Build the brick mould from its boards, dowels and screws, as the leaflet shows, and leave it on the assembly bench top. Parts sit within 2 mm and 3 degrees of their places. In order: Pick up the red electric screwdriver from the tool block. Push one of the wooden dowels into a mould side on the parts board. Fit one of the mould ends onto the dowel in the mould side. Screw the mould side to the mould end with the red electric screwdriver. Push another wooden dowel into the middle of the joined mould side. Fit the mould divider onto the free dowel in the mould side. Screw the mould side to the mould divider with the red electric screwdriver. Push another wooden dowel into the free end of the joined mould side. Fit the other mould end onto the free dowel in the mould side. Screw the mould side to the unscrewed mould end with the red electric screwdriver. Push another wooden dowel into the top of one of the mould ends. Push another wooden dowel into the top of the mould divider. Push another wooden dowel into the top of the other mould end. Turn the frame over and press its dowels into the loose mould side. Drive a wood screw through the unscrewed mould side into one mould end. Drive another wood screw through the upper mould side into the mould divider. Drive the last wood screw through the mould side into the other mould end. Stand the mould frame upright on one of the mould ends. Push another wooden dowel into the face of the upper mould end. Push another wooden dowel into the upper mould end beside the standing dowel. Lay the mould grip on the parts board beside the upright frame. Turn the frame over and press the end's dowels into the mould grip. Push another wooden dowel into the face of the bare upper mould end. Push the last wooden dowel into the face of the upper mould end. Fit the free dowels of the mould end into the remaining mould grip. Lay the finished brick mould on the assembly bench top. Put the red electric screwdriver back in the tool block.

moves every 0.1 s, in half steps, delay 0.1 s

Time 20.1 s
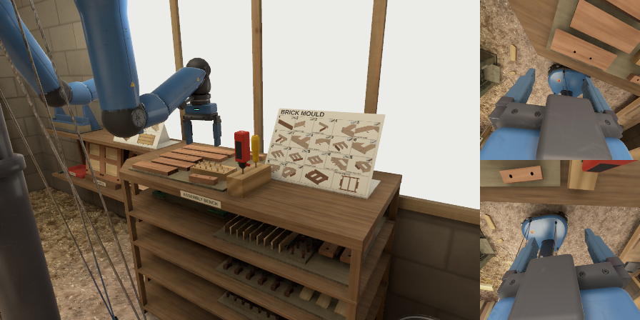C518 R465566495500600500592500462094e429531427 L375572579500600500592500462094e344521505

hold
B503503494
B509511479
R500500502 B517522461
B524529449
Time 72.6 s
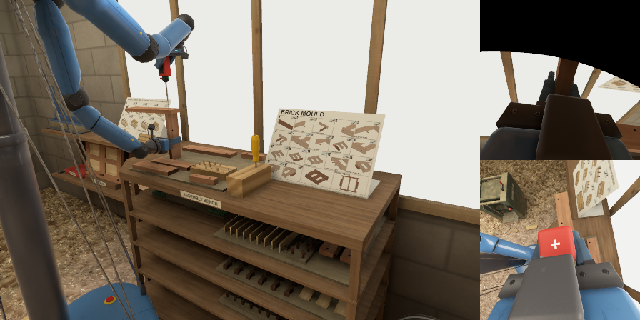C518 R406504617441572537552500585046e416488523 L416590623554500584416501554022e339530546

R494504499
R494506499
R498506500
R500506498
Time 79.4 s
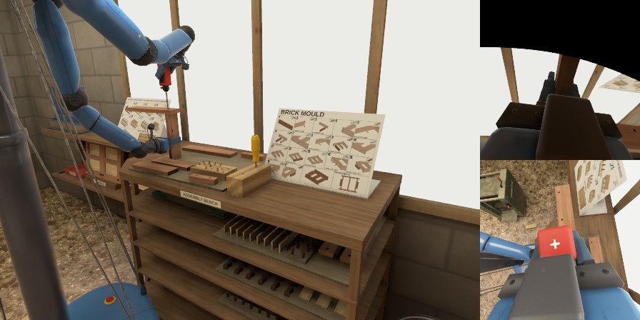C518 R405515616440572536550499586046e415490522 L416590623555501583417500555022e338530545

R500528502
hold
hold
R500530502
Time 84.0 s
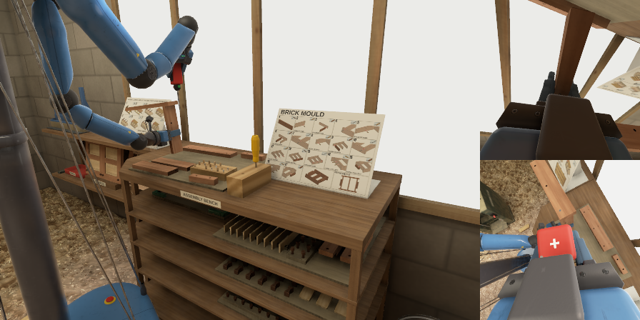C518 R428515590464579550583503556046e417511501 L416578623555501584419524553022e328530539

R573522407495542497500 L500446500477500462500
R575522410497542497500 L500450500479500465500
R577522410498542498500 L500450502479498465500
R577524408500542498500 L500450500479498465500
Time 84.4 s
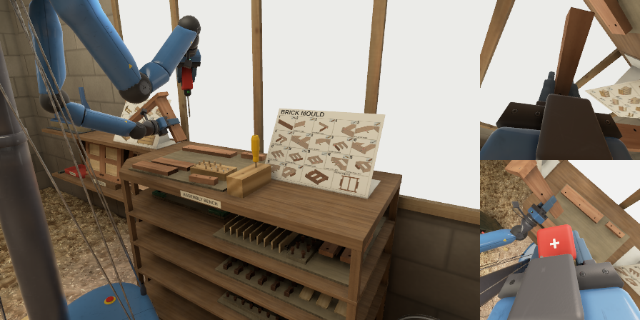C518 R444519570482580557596502527046e416520485 L416567623555501584432558544022e323530536

R575526408500540498500 L500450500477498464500
R573528407500538498500 L500448500477500464500
R573532407498536498500 L500446500477500462500
R573538409497534497500 L500448500477498462500
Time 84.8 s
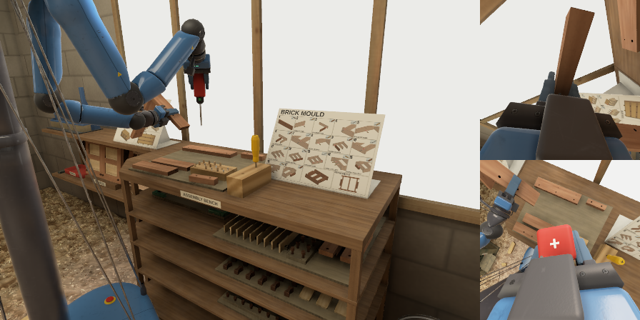C518 R461526551500580560600501498046e413525471 L416555624555501584454584529022e320529534

R573540411496532499500 L500450500477498464500
R574540412498532498500 L502448500477500464500
R573538411498532498500 L500448502477500464500
R571538411501532496500 L500450502479500465500
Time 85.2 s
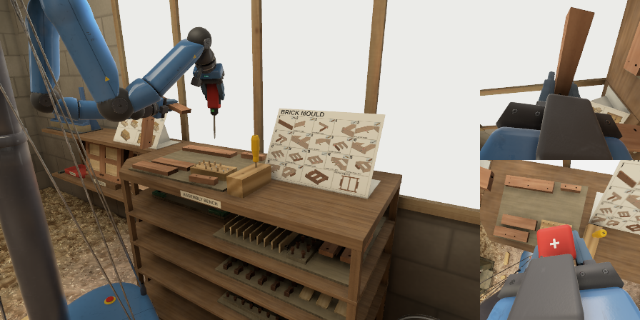C518 R477535532515581557597500474046e409528462 L416545624554501584482598510022e318529533

R571538409501532496500 L500450500479500465500
R573540409501532496500 L498450500479498465500
R573538411503532497500 L498452500479498465500
R573538411503532497500 L502458500477500462500
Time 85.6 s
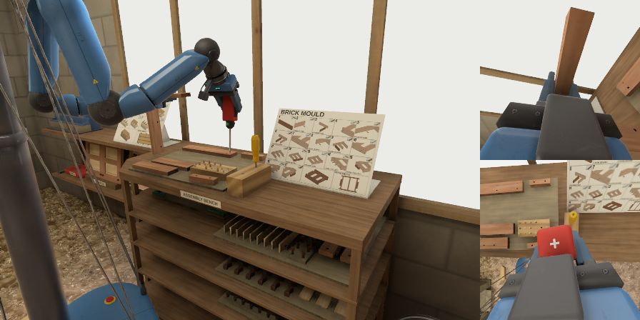C518 R493543512530579553588498452046e406529457 L416535624554501584512599492022e317528532

R571538409503532495500 L502466500477500462500
R571538409505532495500 L500478502477500462500
R571538409507532495500 L500492502476498462500
R573536409508530493500 L500504502476498462500
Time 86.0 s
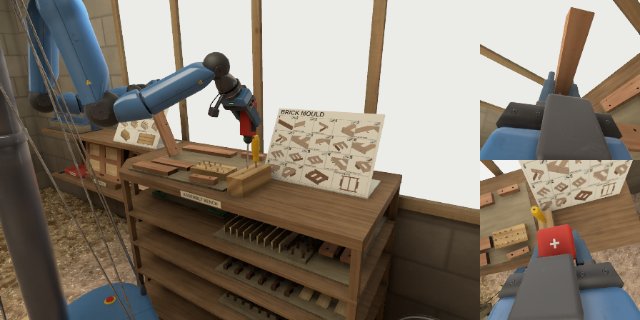C518 R509552493544576547574499433046e407529453 L417530625554501584541587473022e318528532

R570536413508530493500 L500516500476500462500
R562532421507526495500 L498530500476500462500
R549524437505522495500 L498542500476498462500
R528512463 L500560500474498460500
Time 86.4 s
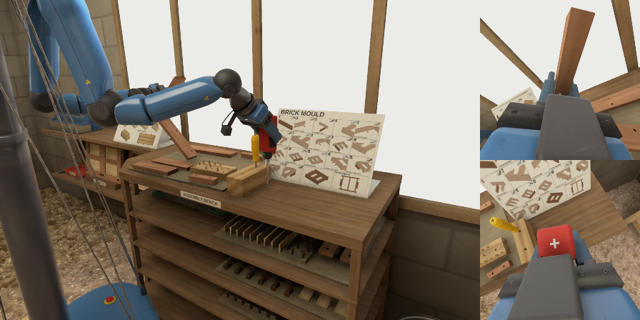C518 R522559477556572541559500420046e410528451 L417536625553500585565564459022e318529533

R507502487500504498500 L500574502471500457500
L498584502471500457500
R498498502 L496590501472498459500
L498594502472500459500
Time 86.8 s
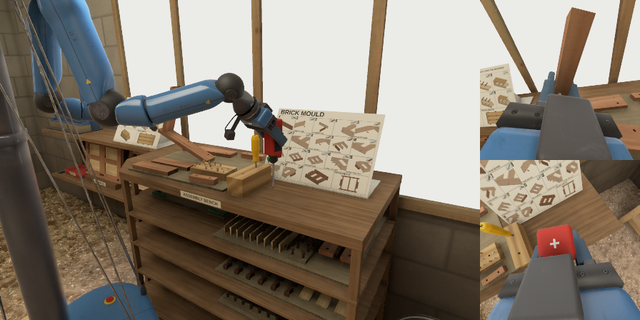C518 R524560475557571541558500419046e410528451 L417555625552500585581530450022e322529535

L500592502474500461500
L498584500478500469500
L498562500487500483500
L498540500493500494500
